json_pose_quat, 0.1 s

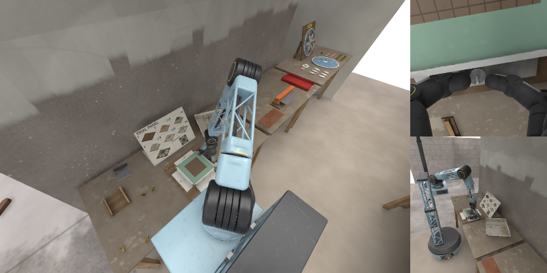R 467 -327 24, 5 -1 -100, 98 -19 5, 18, tips 0 -22 158, 30 106 171, 0 19 160, -30 106 171. Base. Head -43 50. Camera -3 151 1081, 47 -44 -77, -68 -73 0
{"arm": {"position": [0.467, -0.327, 0.024], "rotation": [0.019, 0.771, 0.636, 0.017], "gripper": 0.018, "thumb": [0.000, -0.022, 0.158], "index": [0.030, 0.106, 0.171], "middle": [0.000, 0.019, 0.160], "ring": [-0.030, 0.106, 0.171]}, "base": [0.000, 0.000, 0.000], "head": [-0.748, 0.872]}

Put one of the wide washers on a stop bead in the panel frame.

{"arm": {"gripper": 0.027, "thumb": [0.000, -0.026, 0.158], "index": [0.030, 0.116, 0.164], "middle": [0.000, 0.024, 0.160], "ring": [-0.030, 0.116, 0.164]}}
